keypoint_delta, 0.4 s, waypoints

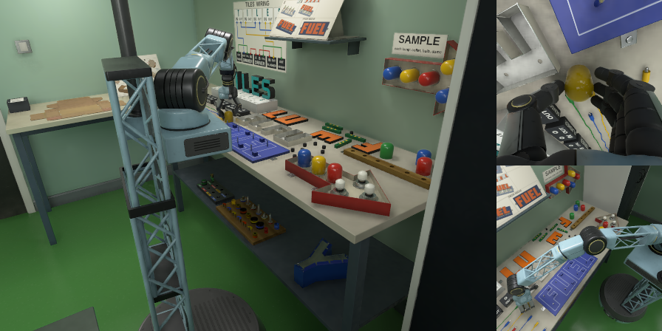R -145 576 2031, -5 99 13, -99 -3 -14, 52, tips 0 -39 176, 30 35 178, 0 36 178, -30 36 178. Camera 630, -2 42 91, 100 4 0

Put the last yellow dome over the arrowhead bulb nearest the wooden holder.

R500496500483499498517500503t500521494i500491498m500488497r500491498
